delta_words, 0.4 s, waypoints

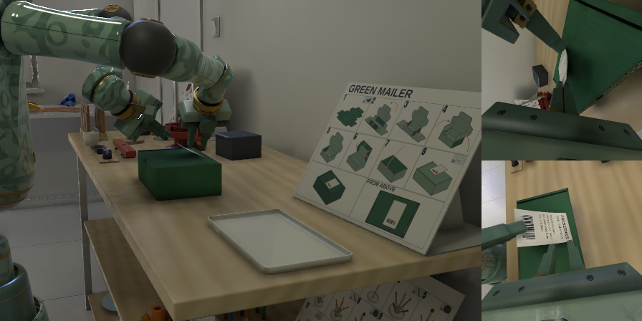R -105 210 1291, -23 78 59, 93 0 36, 22. L -188 195 1313, 53 56 64, -57 79 -22, 0. Base. Camera 332, 0 19 98, 100 0 0

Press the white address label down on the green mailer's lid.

R left 6 down 5 away 16 tipaway 0 L left 12 down 30 near 5 tipaway 1 tipright 4 open 1 B500500500
